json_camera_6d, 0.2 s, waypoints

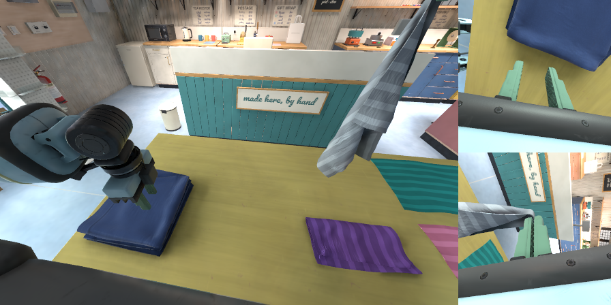R 384 -284 264, 12 -22 97, 7 -97 -23, 2. L -209 118 397, 0 73 68, -3 -68 73, 34. Base. Head 8 43. Camera 1367, 0 -73 -68
{"right": {"position": [0.384, -0.284, 0.264], "rotation": [-0.990, -0.095, 0.104, 0.070, -0.972, -0.226], "gripper": 0.002}, "left": {"position": [-0.209, 0.118, 0.397], "rotation": [-1.000, 0.017, -0.020, -0.027, -0.681, 0.731], "gripper": 0.034}, "base": [0.000, 0.000, 0.000], "head": [0.148, 0.749]}

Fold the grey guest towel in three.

{"right": {"position": [0.382, -0.285, 0.264], "rotation": [-0.990, -0.096, 0.107, 0.070, -0.972, -0.225], "gripper": 0.000}, "left": {"position": [-0.211, 0.118, 0.397], "rotation": [-1.000, 0.020, -0.018, -0.027, -0.681, 0.732], "gripper": 0.034}, "base": [0.000, 0.001, -0.001], "head": [0.149, 0.749]}
